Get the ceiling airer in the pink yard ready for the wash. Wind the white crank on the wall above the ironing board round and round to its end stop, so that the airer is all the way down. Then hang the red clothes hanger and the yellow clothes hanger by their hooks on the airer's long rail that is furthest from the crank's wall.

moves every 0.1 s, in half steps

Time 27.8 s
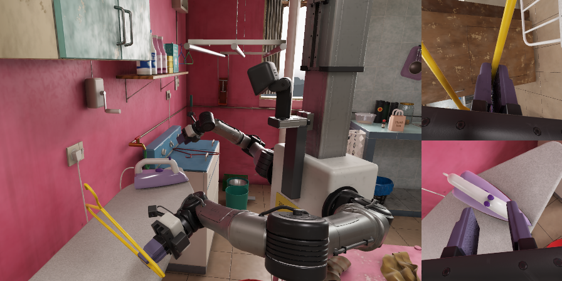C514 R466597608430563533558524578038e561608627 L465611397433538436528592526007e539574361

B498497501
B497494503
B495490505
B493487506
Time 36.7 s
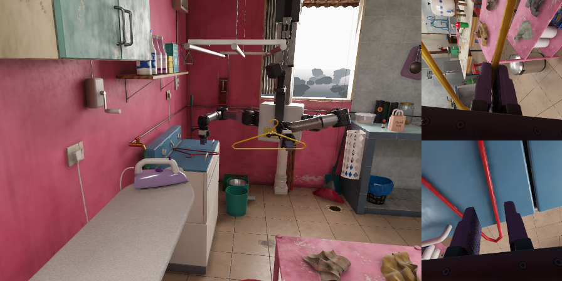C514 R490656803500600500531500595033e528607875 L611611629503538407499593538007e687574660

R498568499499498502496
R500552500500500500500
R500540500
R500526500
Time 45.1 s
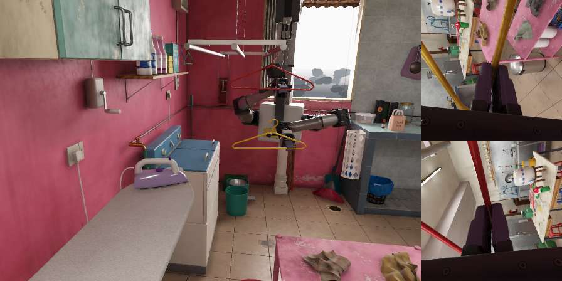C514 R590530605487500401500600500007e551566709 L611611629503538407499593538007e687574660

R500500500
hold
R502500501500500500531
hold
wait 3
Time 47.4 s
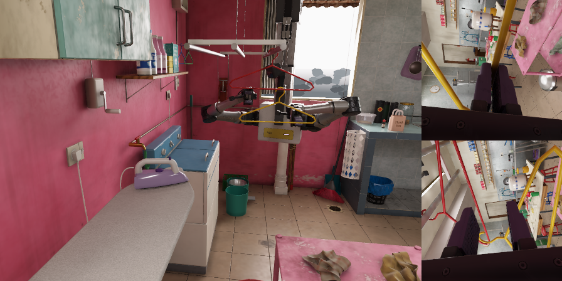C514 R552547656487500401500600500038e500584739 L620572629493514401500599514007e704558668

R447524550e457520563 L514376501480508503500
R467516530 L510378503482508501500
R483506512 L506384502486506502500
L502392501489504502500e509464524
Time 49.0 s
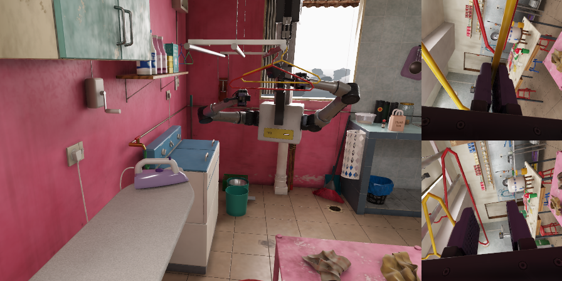C514 R546550661487500401500600500038e493588749 L619523630487500401500600500007e706541680

L461494505
L455496506
L455506506
L461518505e466494499
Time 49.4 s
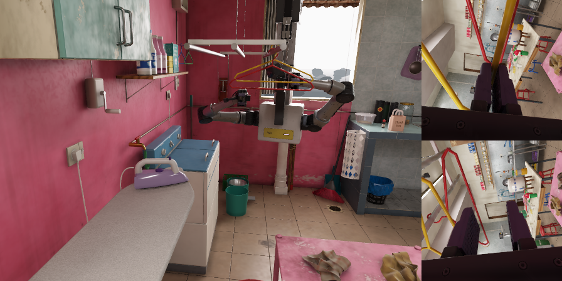C514 R546549661486500401500600500038e493588749 L612523631487500401500600500007e698539680

L469528504
L479530504
L489528502
L497520500
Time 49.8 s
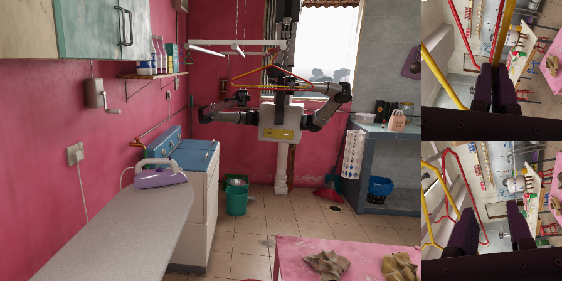C514 R546549661487500401500600500038e493588749 L607529632487500401500600500007e694540679

hold
hold
hold
L500500500501500498531
hold
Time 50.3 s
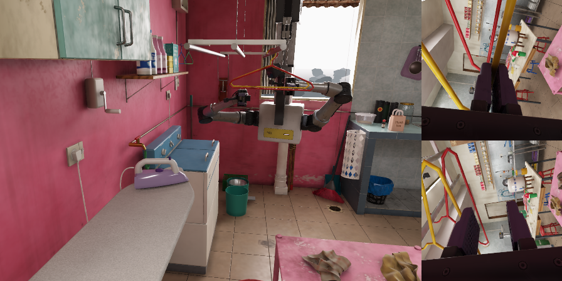C514 R546549661487500401500600500038e493588749 L607530632487500401500600500007e694540678

hold
hold
hold
hold
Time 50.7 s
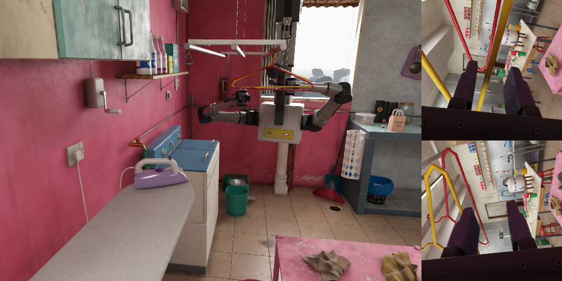C514 R546549661487500401500600500038e493588749 L607530632487500401500600500038e694540678

hold
hold
L499500502
L502500514
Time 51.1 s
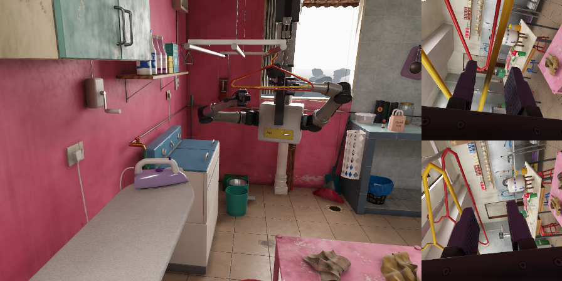C514 R546549661487500401500600500038e493588749 L607530632487500401500600500038e694540678

L504502531
L509504547
L515510557
L528526556e527494511
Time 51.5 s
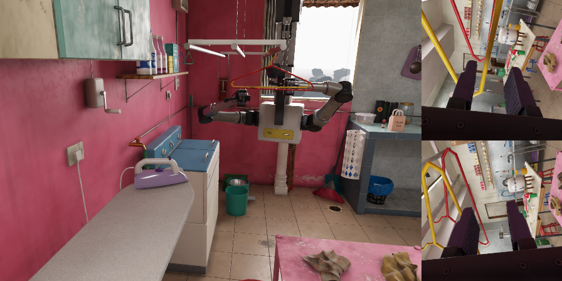C514 R546549661487500401500600500038e493588749 L609531643487500401500600500038e696539680

L538546546e536502505
L543556536500500500500e540512498
L541556526e535516494
L531544516
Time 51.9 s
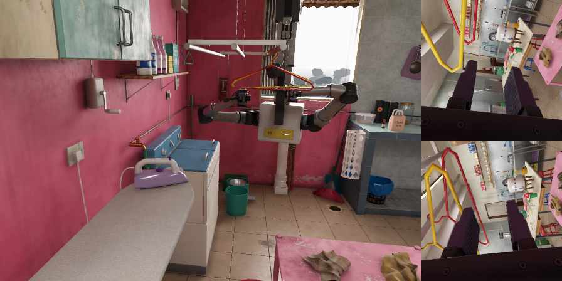C514 R546549661487500401500600500038e493588749 L618542650487500401500600500038e703540680

L521528509
L510514503
hold
hold
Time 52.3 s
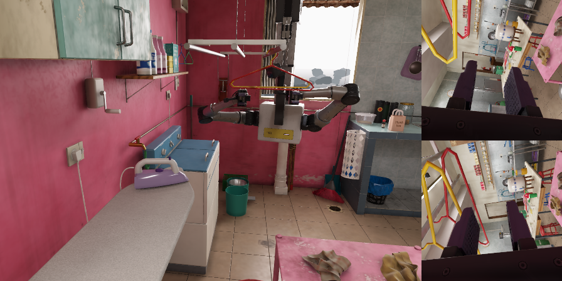C514 R546550661487500401500600500038e493588749 L619545651487500401500600500038e706542679

hold
hold
hold
hold
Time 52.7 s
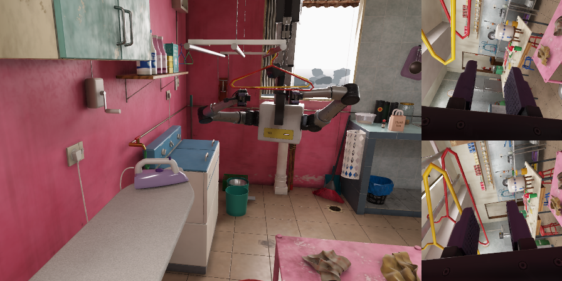C514 R546549661487500401500600500038e493588749 L619545650487500401500600500038e705542679

hold
hold
hold
hold
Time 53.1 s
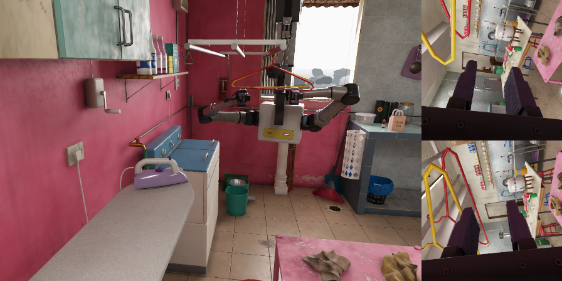C514 R546549661487500401500600500038e493588749 L619545650487500401500600500038e705542679

hold
hold
hold
hold
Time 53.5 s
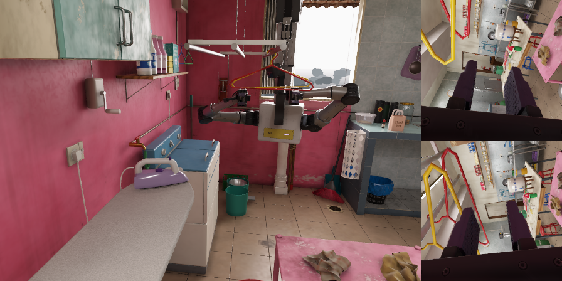C514 R546549661487500401500600500038e493588749 L619545650487500401500600500038e705542679

done
